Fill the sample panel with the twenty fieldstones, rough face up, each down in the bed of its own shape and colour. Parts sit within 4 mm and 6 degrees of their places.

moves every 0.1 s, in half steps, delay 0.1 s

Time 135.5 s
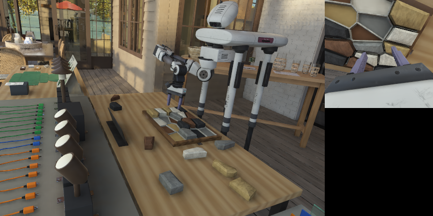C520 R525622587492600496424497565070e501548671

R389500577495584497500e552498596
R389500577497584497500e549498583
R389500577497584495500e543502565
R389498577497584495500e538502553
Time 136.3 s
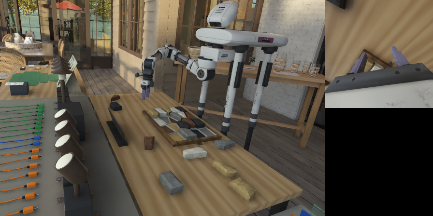C520 R479622619496600498535504594070e518549701

R388498574499584498500e500500500
R390498575499584498500e493504494
R390498575499584498500e485508486
R390500575501584498500e478510480
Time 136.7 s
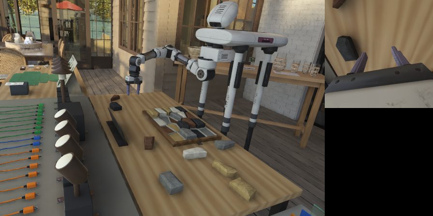C520 R456622634498600498583503556070e518550702

R388504574501584498500e472514472
R390510573501584498500e466518464
R398514568500578500500e461524459
R408516559500568500500e460526455
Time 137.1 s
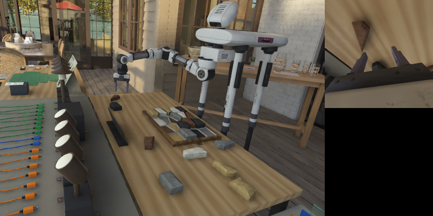C520 R431624652500600499600500492070e511554694

R436512539502548501500e470522463
R464508520502526501500
R486502505501510502500
R496502501
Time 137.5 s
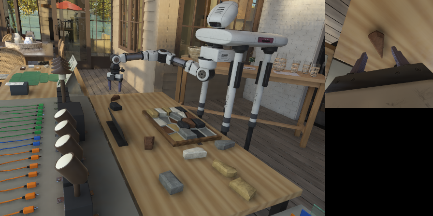C520 R422625658500600500595500469070e507557689

hold
hold
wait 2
R502520499501498498484
R502542499
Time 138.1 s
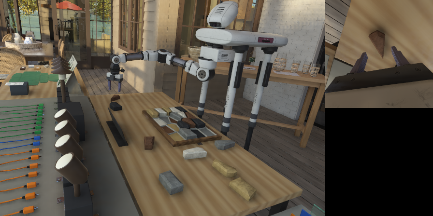C520 R422626658500600500595501468070e507558689

R502554499499498498500
R502548499
R502536501
R500522500e497504497
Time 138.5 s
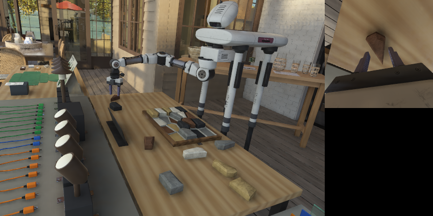C520 R423636657501600500595499470054e506564690

R500512500
hold
hold
R500500500500500500474
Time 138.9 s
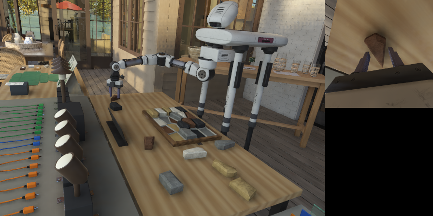C520 R423638657501600500595499470054e505564689

hold
hold
hold
hold
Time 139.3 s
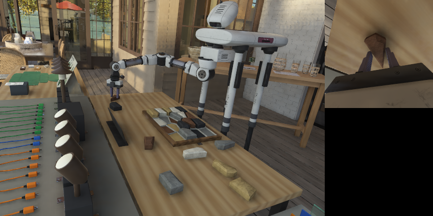C520 R423638657501600500595499469039e505564689

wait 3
R500484500
R501462498
R502430499
R505408495500496500500
R518416486501482498500e512454501
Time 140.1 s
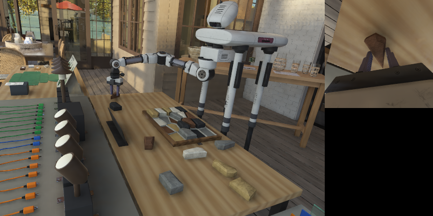C520 R423631657501600500595499470039e506561689

R532438471502464499500e515458506
R553468454502444499500e520468518
R569488439502426499500e521478522
R579500434503418497500e519488522
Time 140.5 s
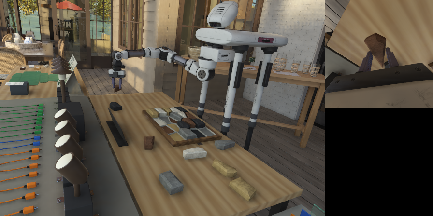C520 R431617650501600501600499500039e511551693

R582500430503414495500e513490514
R582500432503414495500e508492508
R582500430503414495500e505492503
R582500430502414494500e501496498
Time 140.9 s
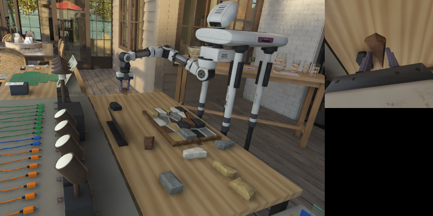C520 R448618636502600504582496557039e513549695

R580500430502414492500e496498493
R582500432502416492500e491500487
R582500430502416492500e488504484
R582500430502414492500e483504477
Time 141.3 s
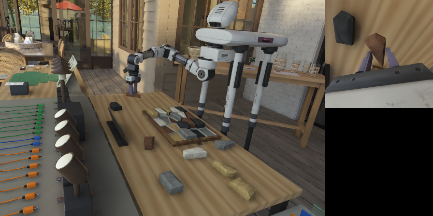C520 R465618622503600507534492594039e511549693

R580500430503414490500e479504470
R580500432503416490500e477504467
R582498430501416490500e475508460
R582498430501414490500e473508454
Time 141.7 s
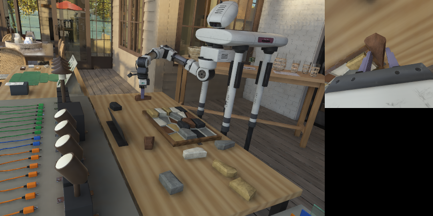C520 R481618608503599510473491596039e507550686

R582500430501414488500e469512444
R582500430501416488500e468514440
R582500432501416488500e470512434
R582498432501416488500
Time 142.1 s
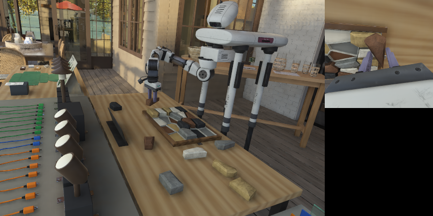C520 R498618594504599513422495562039e500553674

R582500430502416486500
R582504430500416485500e474524411
R580508432500416485500e479522408
R576510437500422485500e484522411
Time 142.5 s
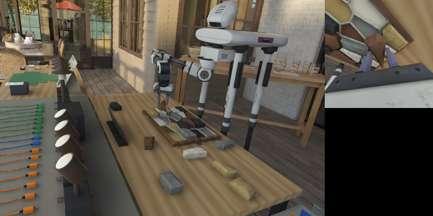C520 R513618581504599516401502514039e496556661

R566512445499432487500e491522417
R545510460501454490500e494516443
R524504477500474494500
R510500492
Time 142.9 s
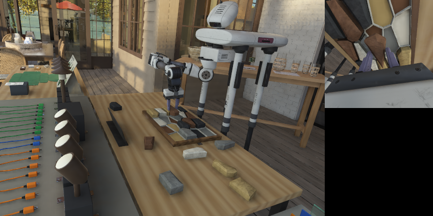C520 R527620569505598519407512465039e493560643

hold
R500500500500500500500
hold
R500502500
R501516502500498500500
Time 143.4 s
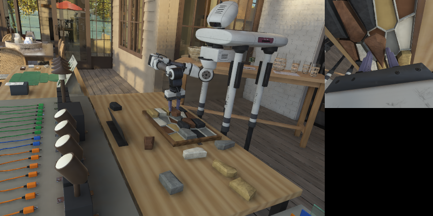C520 R528621569505598519408512462039e493561643

R501532502
R501540502
R502538501500498500500
R502530501
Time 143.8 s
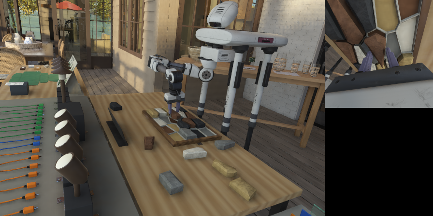C520 R528626569505598519408512462039e493564643

R500524500
R498516499
R500510500500500500510
R500504500500500500503
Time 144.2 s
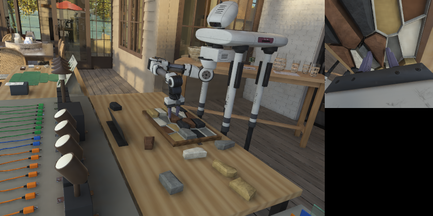C520 R528632569505598519409512461039e492567642

R500500500500500500507
R500486500e502484501
R500476500
R500480500
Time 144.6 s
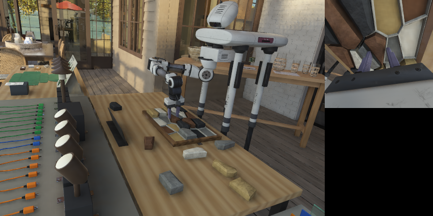C520 R528632569505598519409512461044e493566642

R500492500
hold
hold
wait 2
R500494500
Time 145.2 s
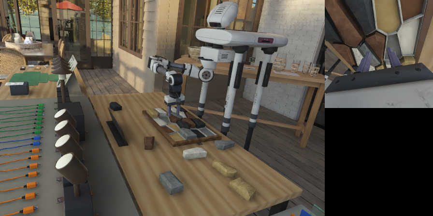C520 R528629569505598519409512461046e493565642

R495486503500500500540
R477474510498498499540
R453468521498498499540
R418472537496496501532
